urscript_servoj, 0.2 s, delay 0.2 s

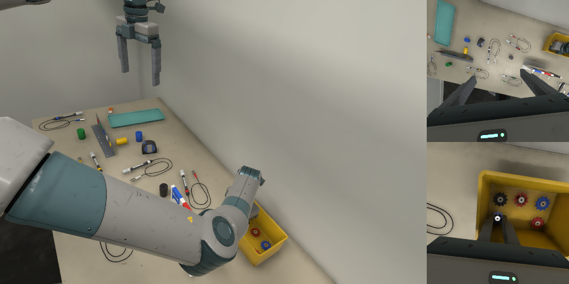R joints 38 41 -49 63 57 -74 -144, 620 -466 22, 1 0 -100, -40 -92 0, 25. L joints 98 12 -84 88 -83 97 -103, 601 -26 490, 0 0 -100, 0 -100 0, 128. Torso joints 925. Base. Camera 56 -619 830, 71 37 -60, 54 -83 12
servoj([0.6647, 0.7235, -0.8555, 1.0950, 0.9896, -1.2976, -2.5203]) # right
rq_move(206) # right
servoj([1.7102, 0.2025, -1.4729, 1.5386, -1.4403, 1.6999, -1.7904]) # left
rq_move(0) # left
set_torso([0.925])
set_base([0.000, 0.000, 0.0000])

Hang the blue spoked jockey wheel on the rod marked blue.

servoj([0.6643, 0.7201, -0.8556, 1.0864, 0.9914, -1.2941, -2.5259]) # right
rq_move(228) # right
servoj([1.7102, 0.2008, -1.4731, 1.5353, -1.4402, 1.7004, -1.7920]) # left
set_base([0.000, 0.000, -0.0003])
